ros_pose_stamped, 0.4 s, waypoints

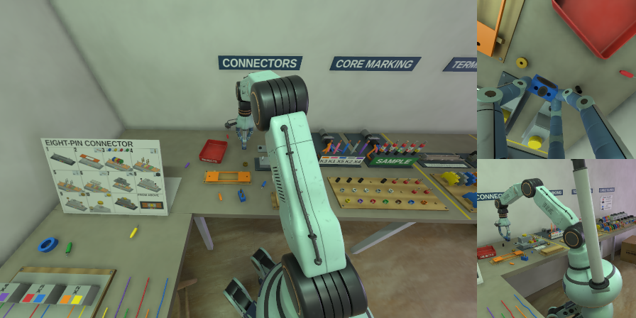R 482 -323 95, -1 1 -100, 71 -71 -1, 25, tips 0 -51 146, 4 3 147, -6 3 146. Base. Head -45 45. Camera 40 153 609, 50 -50 -71, -70 -71 0
pose: {position: {x: 0.4817, y: -0.3233, z: 0.0952}, orientation: {x: -0.924, y: -0.383, z: 0.001, w: 0.007}}
gripper: {position: 0.0252}
thumb: {thumb_x: 0.0000, thumb_y: -0.0508, thumb_z: 0.1462}
index: {index_x: 0.0038, index_y: 0.0028, index_z: 0.1467}
middle: {middle_x: -0.0057, middle_y: 0.0027, middle_z: 0.1463}
base: {forward: 0.0000, left: 0.0000, turn_left: 0.000}
head: {pan: -0.779, tilt: 0.788}

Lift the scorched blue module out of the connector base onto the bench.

pose: {position: {x: 0.4940, y: -0.3180, z: 0.0433}, orientation: {x: -0.924, y: -0.383, z: -0.003, w: 0.006}}
gripper: {position: 0.0414}
thumb: {thumb_x: 0.0000, thumb_y: -0.0180, thumb_z: 0.1383}
index: {index_x: -0.0308, index_y: -0.0180, index_z: 0.1121}
middle: {middle_x: 0.0282, middle_y: -0.0160, middle_z: 0.1146}
base: {forward: -0.0001, left: 0.0000, turn_left: 0.000}
